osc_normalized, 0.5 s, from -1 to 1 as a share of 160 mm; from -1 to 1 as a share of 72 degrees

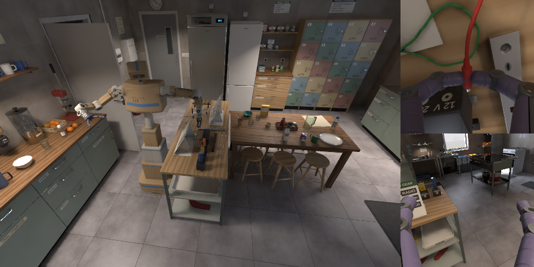R 441 -312 439, 44 89 -7, 89 -45 -13, 126, tips 0 -74 146, 0 74 147. L -97 584 72, 5 2 -100, -97 25 -4, 5, tips 0 11 128, 0 -10 129. Base. Camera 1794 831 1324, -81 -10 -58, -11 99 -2

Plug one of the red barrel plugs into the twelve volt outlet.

[0.000, 0.000, 0.000, 0.000, 0.000, 0.000, -1.00, 0.000, 0.000, 0.000, 0.000, 0.000, 0.000, 0.319, 0.132, -0.209, 0.053, 0.023, 0.149, 1.00, 0.000, 0.000, 0.000, 0.000, 0.000, 0.000, 0.000, 0.000, 0.000]
